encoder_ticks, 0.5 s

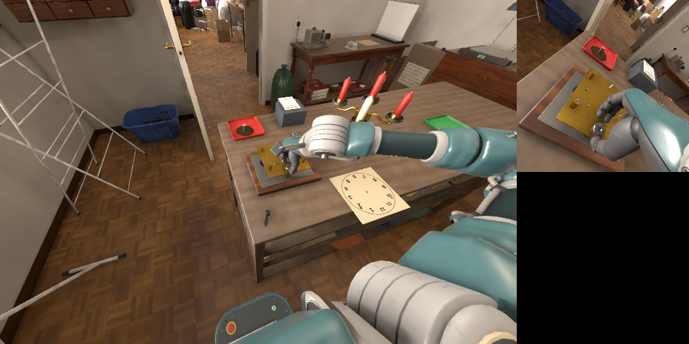R joints 121 80 -125 134 -124 65 -113, 448 -254 934, 1 0 -100, 100 -8 1, 32, tips 15 23 124, 24 70 125, 6 71 125, -10 40 66, -21 40 59. Torso joints 639. Base. Head -20 50. Camera 124 -31 1356, 60 -22 -77, -34 -94 0
3421,2959,626,3574,635,2787,763,32,15,23,124,24,70,125,6,71,125,-10,40,66,-21,40,59,639,0,0,2048,1821,2618

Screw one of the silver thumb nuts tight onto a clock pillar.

3419,2975,626,3565,654,2753,695,30,15,25,124,24,68,125,6,68,125,-10,40,66,-21,40,59,639,0,0,2048,1821,2617
